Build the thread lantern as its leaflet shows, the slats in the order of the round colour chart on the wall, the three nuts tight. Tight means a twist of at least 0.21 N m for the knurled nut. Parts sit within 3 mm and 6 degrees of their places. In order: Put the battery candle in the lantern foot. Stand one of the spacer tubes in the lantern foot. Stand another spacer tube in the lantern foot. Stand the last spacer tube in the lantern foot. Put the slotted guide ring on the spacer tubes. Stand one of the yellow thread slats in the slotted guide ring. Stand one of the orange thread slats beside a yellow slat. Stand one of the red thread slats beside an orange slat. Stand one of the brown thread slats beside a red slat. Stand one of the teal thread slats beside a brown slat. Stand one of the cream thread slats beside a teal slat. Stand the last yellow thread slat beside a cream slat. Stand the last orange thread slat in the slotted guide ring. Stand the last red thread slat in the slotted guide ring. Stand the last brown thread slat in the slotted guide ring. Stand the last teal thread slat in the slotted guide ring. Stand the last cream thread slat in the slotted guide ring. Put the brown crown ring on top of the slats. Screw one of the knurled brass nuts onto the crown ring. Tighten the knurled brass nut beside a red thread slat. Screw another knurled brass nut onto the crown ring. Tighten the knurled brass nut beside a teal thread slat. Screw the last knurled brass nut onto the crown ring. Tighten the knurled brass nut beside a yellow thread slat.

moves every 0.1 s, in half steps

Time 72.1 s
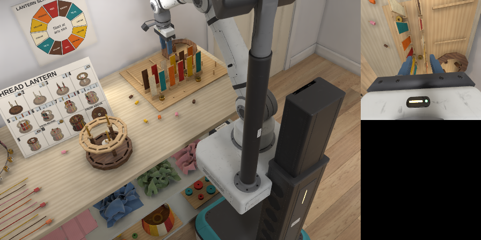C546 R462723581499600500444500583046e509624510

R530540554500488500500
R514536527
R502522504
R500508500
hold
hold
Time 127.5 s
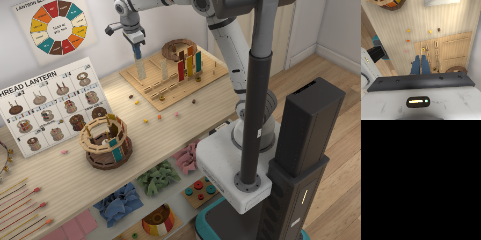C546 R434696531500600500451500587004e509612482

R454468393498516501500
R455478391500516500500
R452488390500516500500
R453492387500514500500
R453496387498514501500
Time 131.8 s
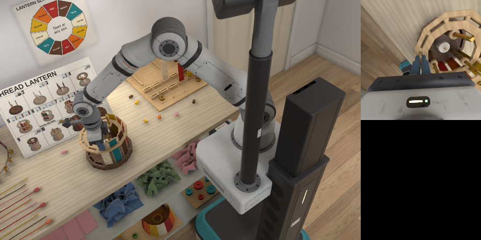C546 R401739451500600500483500598004e477628455

hold
hold
hold
R500490500
R500474500
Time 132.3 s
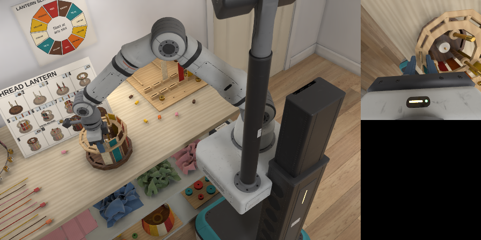C546 R401739451500600500483500598026e477628455

R500450500
R501426502
R512422519
R531432547500498500500
R550454575500496500500
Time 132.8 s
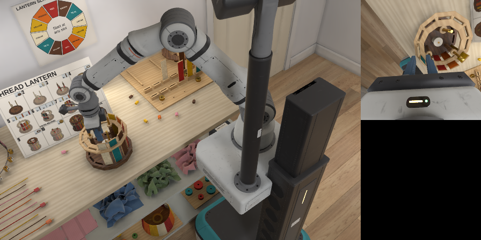C546 R403724455499600500482500598026e486621457

R561470592500494500500
R565482599499492498500
R566490601499488498500
R566496601500488500500
R568500600502488499500
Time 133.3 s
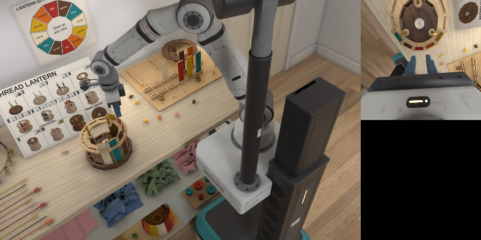C546 R419719479499600499475501597026e498614466

R566500601502488499500
R566500601502488499500
R566500601500488500500
R568498600502488499500
R567498603502488499500
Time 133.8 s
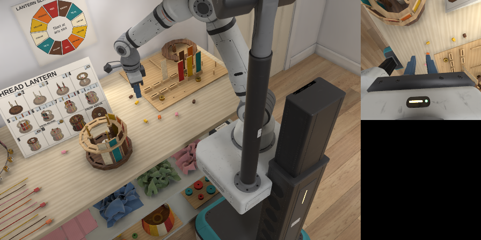C546 R436719505499600499465500594026e508610474

R567500603502490499500
R566500601500490500500
R566500601502488499500
R566500601502488499500
R566500601502488499500
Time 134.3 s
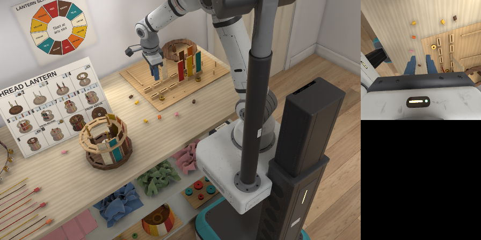C546 R452719530499600500455500590026e514610482

R566500601500488500500
R567500603502488499500
R567500603502488499500
R566502601502488499500
R564504602502490499500
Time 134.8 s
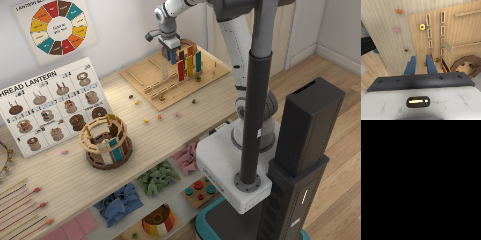C546 R469719556499600500446500584026e518612493

R564508602502490499500
R563518600502492499500
R561530592500494500500
R548540572500496500500
R527542543
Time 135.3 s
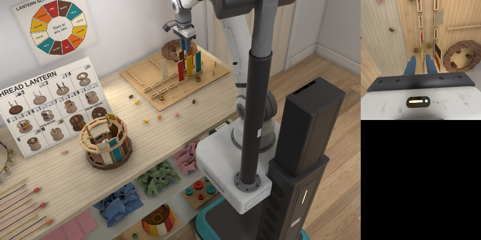C546 R484725579498600499441500581026e520619508

R509532518
R502514504
R502504499502500499500
hold
hold
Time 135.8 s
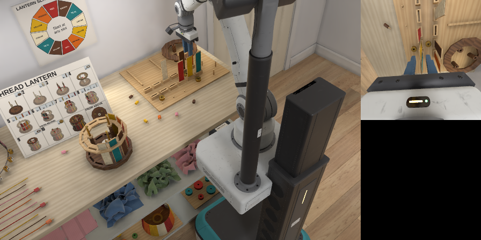C546 R485729581499600500441499580026e520621511

R498510501
R498522501
R498536501
R500542500
R502540499
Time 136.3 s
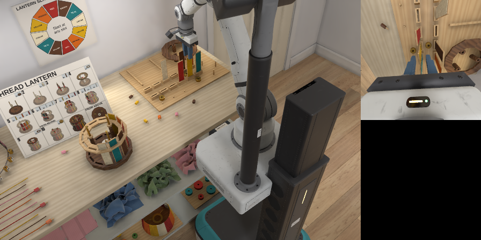C546 R485735581499600500441499581026e518623513

R502530499
R500516500
hold
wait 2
R500500500500500500474
hold
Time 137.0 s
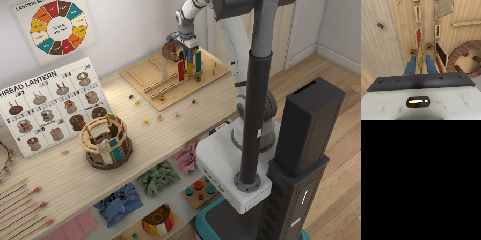C546 R485740581499600500441499581026e517624515

hold
hold
hold
hold
hold
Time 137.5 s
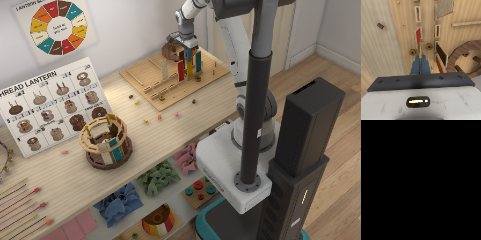C546 R485740581499600500441499581004e517625515

hold
R500490500
R500474500
R500448500
R500418500
R500394500
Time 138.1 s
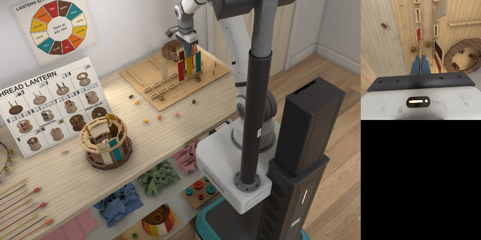C546 R485730582499600500441499581004e519621511

R500384500
R498386496
R493390490
R479402473499504498500
R462420448500508500500
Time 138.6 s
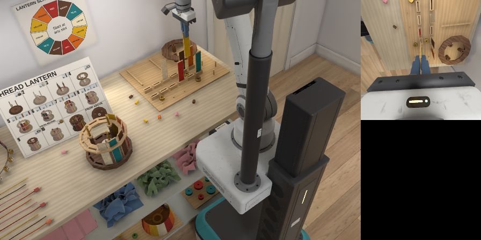C546 R483703579499600500441499581004e523614500

R444440426500512500500
R436458411500516500500
R433470409498520501500
R432480407498524501500
R432486407498524501500
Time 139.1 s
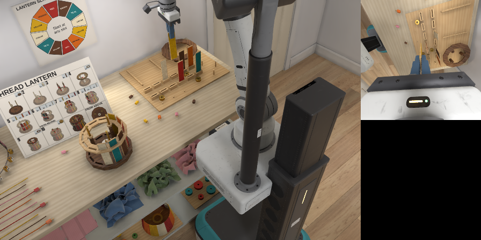C546 R468692558499600501454499589004e523609487

R431490405500524500500
R429492406500522500500
R429494406498522501500
R431498405498522501500
R431500405498522501500
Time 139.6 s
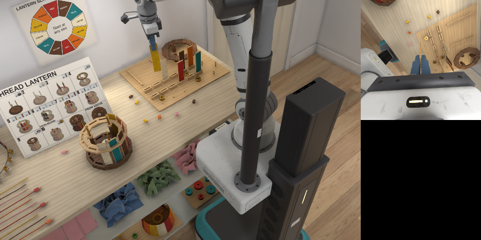C546 R450690534499600500473499596004e520607478

R428500404498520501500
R429500406498520501500
R429500406500520500500
R431500405501522502500
R431500405499522503500
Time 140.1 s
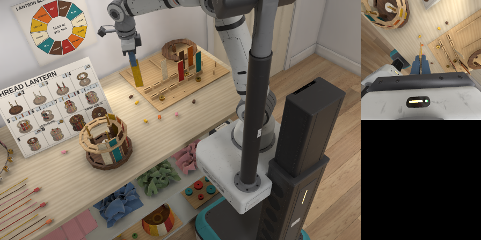C546 R433690510500600501490499600004e514608472

R429500406498522501500
R429500406498520501500
R429504406498520501500
R431506405498522501500
R431508405498524501500
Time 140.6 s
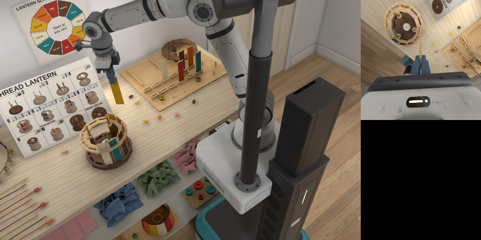C546 R416691487500600500509500600004e504611467

R429512406500524500500
R429516406501522502500
R433524409499522503500
R433532411498520501500
R439544417498516501500
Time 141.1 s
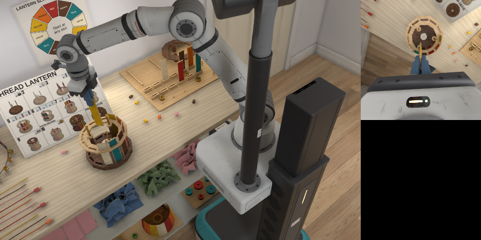C546 R398696463499600500529500596004e489618460

R444560427498512501500
R462564448499508503500
R480556474
R495536491
R499516498500500500500
